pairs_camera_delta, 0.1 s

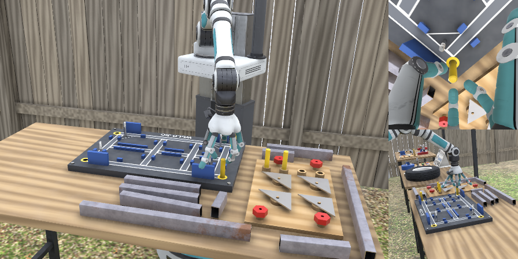R 95 88 1248, 0 94 35, 92 14 -38, 39, tips 0 -28 146, 108 -35 134, 16 22 146, -16 22 146, -103 -33 138. Base. Camera 597, 2 -94 -35

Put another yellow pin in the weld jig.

position x=+12 y=-33 z=-10 rotation rx=-0.3 ry=+1.5 rz=+1.0 grip=+1 thumb thumb_x=+0 thumb_y=+0 thumb_z=+0 index index_x=+4 index_y=-1 index_z=-4 middle middle_x=+1 middle_y=+1 middle_z=+0 ring ring_x=-1 ring_y=+1 ring_z=+0 little little_x=-9 little_y=-3 little_z=-7
